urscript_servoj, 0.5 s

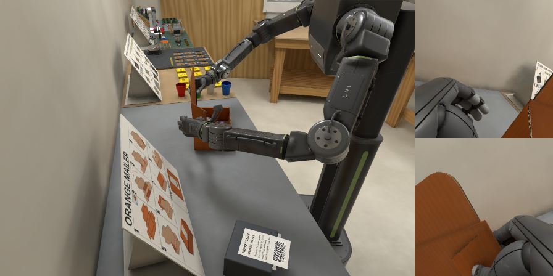R joints 53 46 -88 87 46 14 94, 560 -77 968, 3 95 -31, 100 -2 5, 2, tips 12 34 102, 17 49 104, 4 49 104, -11 48 103, -22 48 92. L joints 20 44 -37 88 120 -26 1, 546 147 970, 3 -95 -31, -100 -4 1, 42, tips 12 -12 104, 17 -66 105, 3 -67 105, -11 -67 102, -23 -68 92. Torso joints 822. Base. Camera 428 978 1463, 7 -82 -57, -100 -8 -1
servoj([0.9288, 0.8069, -1.5367, 1.5097, 0.8071, 0.2367, 1.6362]) # right
rq_move(248) # right
set_thumb([0.012, 0.034, 0.102]) # right
set_index([0.017, 0.049, 0.104]) # right
set_middle([0.004, 0.049, 0.104]) # right
set_ring([-0.011, 0.048, 0.103]) # right
set_little([-0.022, 0.048, 0.092]) # right
servoj([0.3541, 0.7734, -0.6435, 1.5411, 2.1018, -0.4471, 0.0241]) # left
rq_move(123) # left
set_thumb([0.012, -0.012, 0.104]) # left
set_index([0.017, -0.066, 0.105]) # left
set_middle([0.003, -0.067, 0.105]) # left
set_ring([-0.011, -0.067, 0.102]) # left
set_little([-0.023, -0.068, 0.092]) # left
set_torso([0.822])
set_base([0.000, 0.000, 0.0000])

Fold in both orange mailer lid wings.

servoj([0.9263, 0.8036, -1.5393, 1.5031, 0.8062, 0.2380, 1.6358]) # right
rq_move(255) # right
set_thumb([0.008, 0.057, 0.089]) # right
set_index([0.016, 0.031, 0.095]) # right
set_middle([0.003, 0.042, 0.100]) # right
set_ring([-0.010, 0.045, 0.102]) # right
set_little([-0.021, 0.047, 0.092]) # right
servoj([0.4221, 0.7648, -0.8155, 1.6270, 1.9546, -0.2685, 0.2071]) # left
rq_move(138) # left
set_thumb([0.013, -0.016, 0.104]) # left
set_index([0.017, -0.064, 0.105]) # left
set_middle([0.003, -0.064, 0.105]) # left
set_ring([-0.011, -0.064, 0.102]) # left
set_base([0.000, 0.000, -0.0002])
